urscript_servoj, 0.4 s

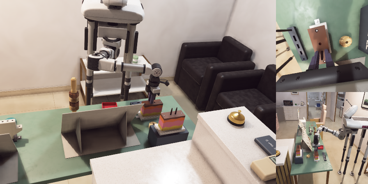R joints 22 102 -87 109 -78 89 -18, 629 258 123, 0 0 -100, 96 27 0, 19. Torso joints 567. Base. Camera 1952 -63 1061, -82 14 -55, 9 99 12
servoj([0.3878, 1.7791, -1.5127, 1.9093, -1.3540, 1.5537, -0.3133])
rq_move(211)
set_torso([0.567])
set_base([0.000, 0.000, 0.0000])

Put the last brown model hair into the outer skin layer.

servoj([0.3888, 1.8135, -1.4663, 1.8898, -1.3069, 1.5895, -0.3226])
rq_move(204)
